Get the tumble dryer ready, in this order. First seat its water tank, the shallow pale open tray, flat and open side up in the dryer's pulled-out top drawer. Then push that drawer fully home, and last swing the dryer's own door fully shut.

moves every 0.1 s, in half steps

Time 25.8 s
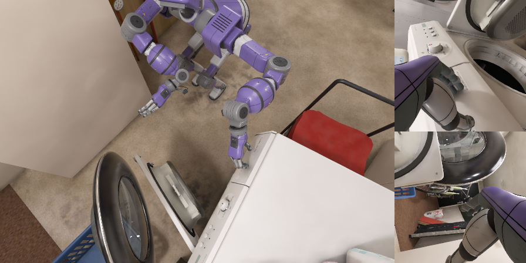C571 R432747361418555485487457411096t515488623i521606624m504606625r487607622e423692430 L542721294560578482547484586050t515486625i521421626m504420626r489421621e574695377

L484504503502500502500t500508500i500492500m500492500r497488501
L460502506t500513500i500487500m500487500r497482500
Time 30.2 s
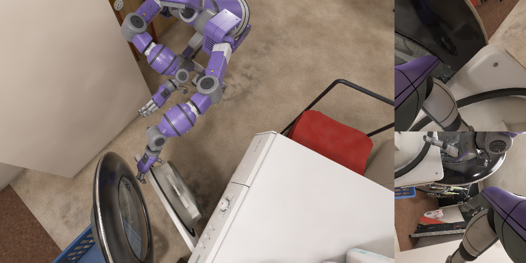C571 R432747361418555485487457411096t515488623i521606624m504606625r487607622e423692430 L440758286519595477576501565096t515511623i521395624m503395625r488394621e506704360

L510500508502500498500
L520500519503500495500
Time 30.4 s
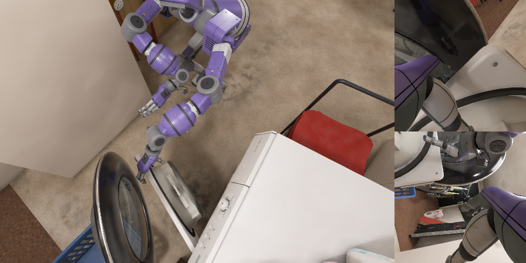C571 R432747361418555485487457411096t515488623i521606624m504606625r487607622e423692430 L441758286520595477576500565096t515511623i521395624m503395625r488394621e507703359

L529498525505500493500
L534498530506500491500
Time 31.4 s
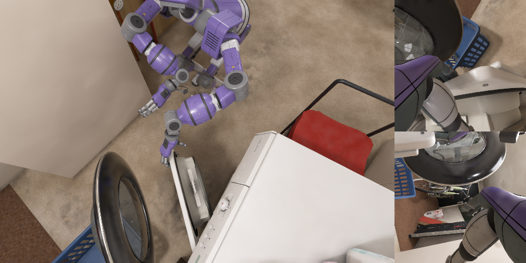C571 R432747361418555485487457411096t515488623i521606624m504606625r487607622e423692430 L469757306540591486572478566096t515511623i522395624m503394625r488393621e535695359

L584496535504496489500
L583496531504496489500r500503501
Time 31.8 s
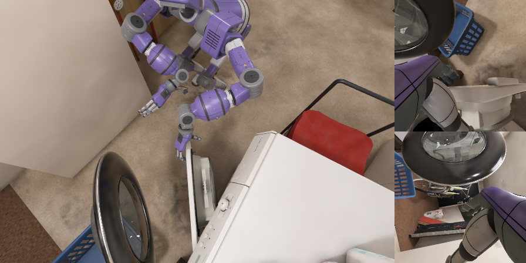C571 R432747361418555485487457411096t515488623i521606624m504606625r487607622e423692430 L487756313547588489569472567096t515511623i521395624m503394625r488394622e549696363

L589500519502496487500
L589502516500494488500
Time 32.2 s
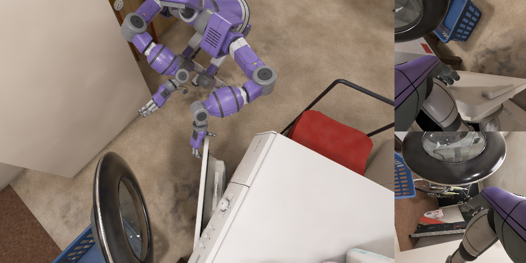C571 R432747361418555485487457411096t515488623i521606624m504606625r487607622e423692430 L505756316554583490564467569096t515511623i521395624m503394625r488394622e563699368

L590508503496494489500
L581508499496494489500
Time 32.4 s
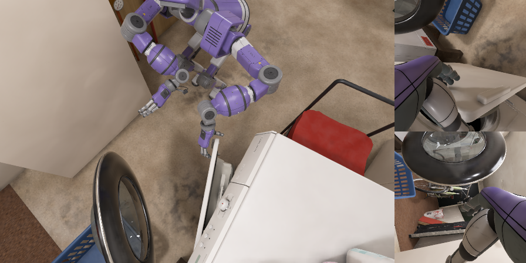C571 R432747361418555485487457411096t515488623i521606624m504606625r487607622e423692430 L515756317557581490561466571096t515511623i521395624m503394625r487395622e569703371

L574506494496496491500
L568504491497498493500r501500500
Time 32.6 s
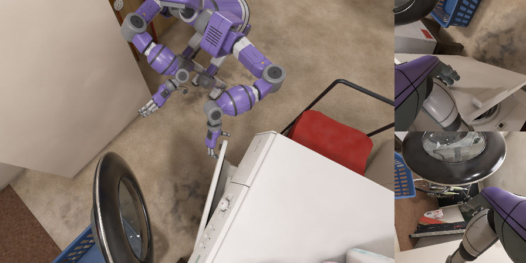C571 R432747361418555485487457411096t515488623i521606624m504606625r487607622e423692430 L523757316560579489559465572096t515511623i521395624m503394625r487395622e573706374

L559502489497498493500
L550502486
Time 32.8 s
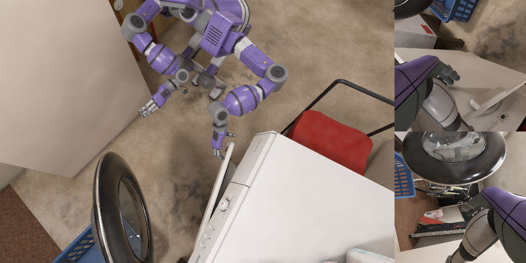C571 R432747361418555485487457411096t515488623i521606624m504606625r487607622e423692430 L529757315562578489558464573096t515511623i521395624m503394625r488395622e576709377

L544502485499498494500
L538500487499498494500r499500500
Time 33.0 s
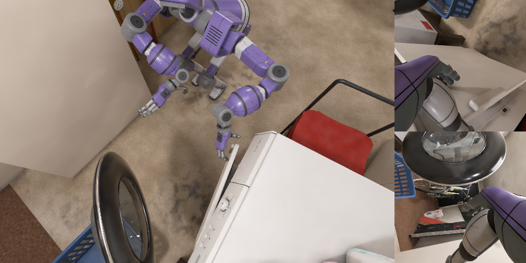C571 R432747361418555485487457411096t515488623i521606624m504606625r487607622e423692430 L534757313563577489557464574096t515511623i521395624m503394625r488394622e578710379

L532500488
L528498488497500496500
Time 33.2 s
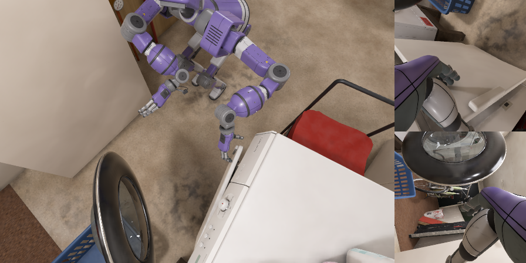C571 R432747361418555485487457411096t515488623i521606624m504606625r487607622e423692430 L537757312565575489556463574096t515511623i521395624m503394625r488394621e579711379

L524498489
L520498488499500496500
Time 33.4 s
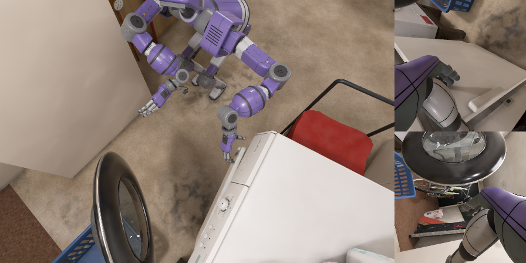C571 R432747361418555485487457411096t515488623i521606624m504606625r487607622e423692430 L540757311565575488556463574096t515511623i521395624m503394625r489394621e580712380

L522498486
L522500486498498498500
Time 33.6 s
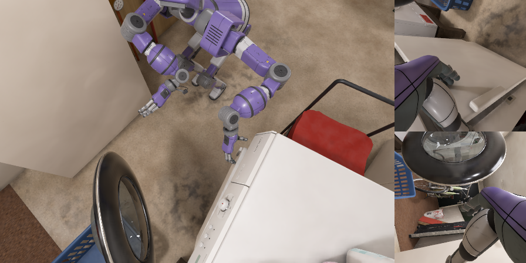C571 R432747361418555485487457411096t515488623i521606624m504606625r487607622e423692430 L541757310566574488556462574096t515511623i521395624m504394625r491394621e580712380

L526500485
L528502485r496501501
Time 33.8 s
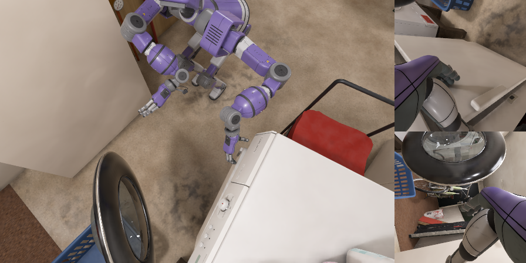C571 R432747361418555485487456411096t515488623i521606624m504606625r487607622e423692430 L543757309566574487557463573096t515511623i521395624m505394625r494393621e581713381

L531502482500494498500r494501501
L533504479r491501502
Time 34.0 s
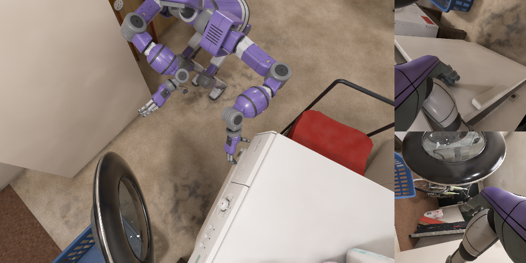C571 R432747361418555485487456411096t515488623i521606624m504606625r487607622e423692430 L544756308565575486558463572096t515511623i521395624m507394625r496393620e581713382

Lm498501500r489502502
L515506491m498501500
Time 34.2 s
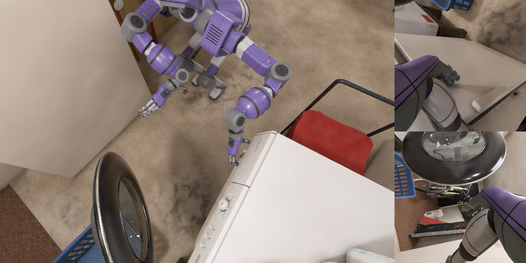C571 R432747361418555485487457411096t515488623i521606624m504606625r487607622e423692430 L546756307565574486558463572096t515511623i521395624m506394625r494392621e581714382

Lr490504502
Lr489504502
Lr488505502
Lr487505502
Lr487506502
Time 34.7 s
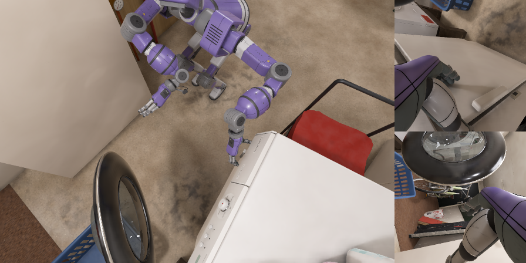C571 R432747361418555485487457411096t515488623i521606624m504606625r487607622e423692430 L546756307565574486558463572096t515511623i521395624m505394625r493392621e581714382

Lr486506502
Lr486507502
Lr486507503
Lr485508503
Lr485508503
L515504491r484509502
L513504491t500498501i500501501m499502501r485511502
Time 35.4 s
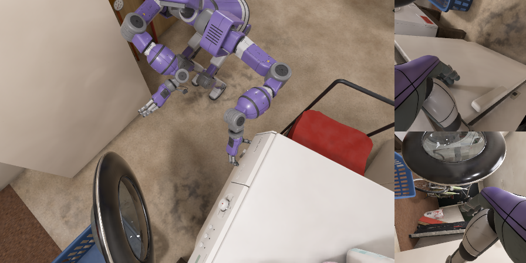C571 R432747361418555485487456411096t515488623i521606624m504606625r487607622e423692430 L546756307565574486559462572096t515511623i521395624m505394625r492393621e581714382

L498500500t500501500i500499500m499499501r484508502
L480494512r483508502
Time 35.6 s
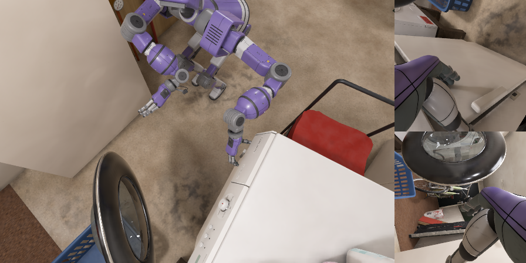C571 R432747361418555485487457411096t515488623i521606624m504606625r487607622e423692430 L545757308565574486558462572096t515511623i521395625m504395625r489393621e581713382

L460486524r484508502
L445484531r488507501
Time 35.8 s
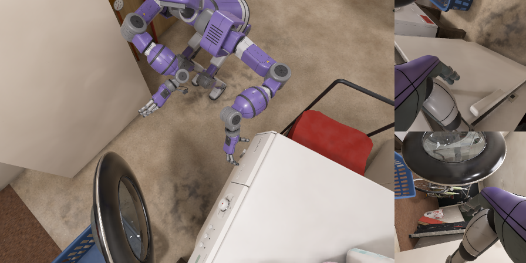C571 R432747361418555485487457411096t515488623i521606624m504606625r487607622e423692430 L541755310566574487556462573096t515512623i521394624m504394626r476399623e580712380

L435486535r500499500
L439488534r510494499
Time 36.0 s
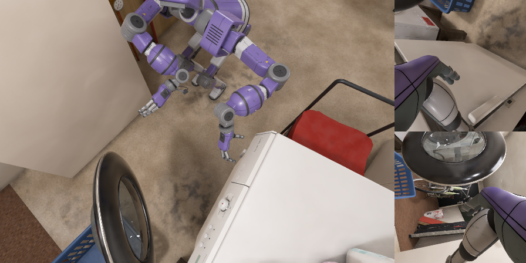C571 R432747361418555485487457411096t515488623i521606624m504606625r487607622e423692430 L535754313567574488555463574096t515512623i521394624m504393626r472401623e578710378

L447488531r512493499
L456490525r508495499
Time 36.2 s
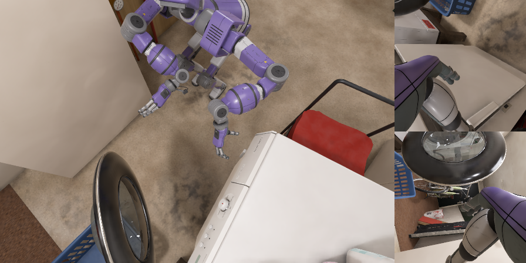C571 R432747361418555485487457411096t515488623i521606624m504606625r487607622e423692430 L529753317567574488555463575096t515512623i521394624m504393626r482396622e576707376

L472494515r506498499
hold
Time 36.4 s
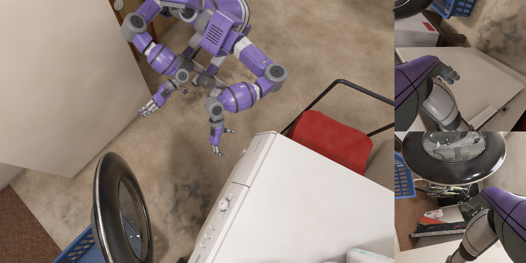C571 R432747361418555485487457411096t515488623i521606624m504606625r487607622e423692430 L526752318567574488555463575096t515512623i521394624m504393626r485394622e574706375

hold
hold
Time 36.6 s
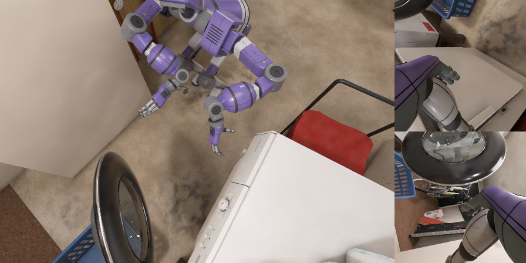C571 R432747361418555485487457411096t515488623i521606624m504606625r487607622e423692430 L526752319567574488555462575096t515512623i521394624m504393626r487394621e574706375

hold
hold
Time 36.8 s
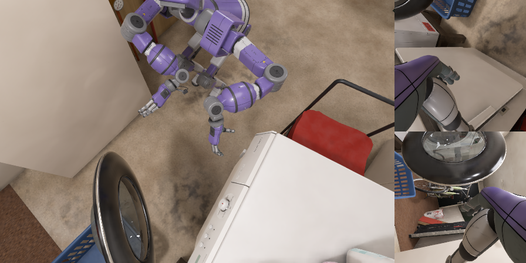C571 R432747361418555485487457411096t515488623i521606624m504606625r487607622e423692430 L526752319567574488555462575096t515512623i521394624m504393626r487394621e574706375

hold
hold
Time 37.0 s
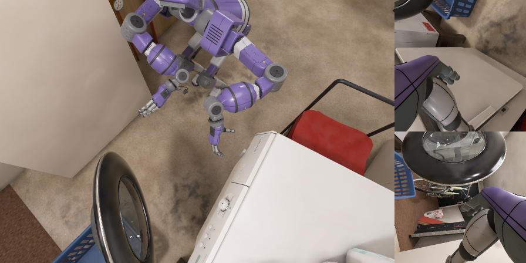C571 R432747361418555485487457411096t515488623i521606624m504606625r487607622e423692430 L526752319567574488555463575096t515512623i521394624m504393626r487394621e574706375

hold
hold
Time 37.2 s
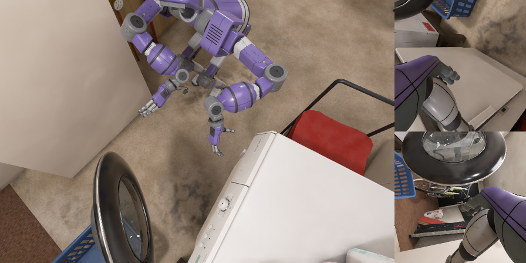C571 R432747361418555485487457411096t515488623i521606624m504606625r487607622e423692430 L526752319567574488555463575096t515512623i521394624m504393626r487394621e574706375

done
